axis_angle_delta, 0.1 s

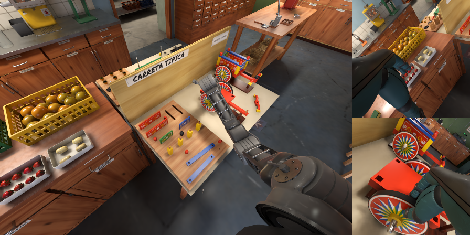R 450 -651 987, 0 -7 -100, -2 -100 7, 8, tips 15 32 125, 20 55 126, 4 55 126, -13 54 122. L 420 401 1342, 0 0 -100, -88 47 0, 96, tips 15 12 123, 21 -106 124, 4 -106 125, -13 -107 122. Base. Head -48 55. Camera 209 -53 1603, 39 -43 -81, -74 -67 0

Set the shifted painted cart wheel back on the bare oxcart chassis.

right position: 0.0 -0.1 0.1; rotation: -0.97 0.25 0.04 0.1; gripper: 1.4; thumb: 0.0 -0.4 0.0; index: 0.0 0.6 0.0; middle: 0.0 0.6 0.0; ring: 0.0 0.7 0.0
left position: 0.0 0.0 0.0
base: 0.0 0.0 0.0
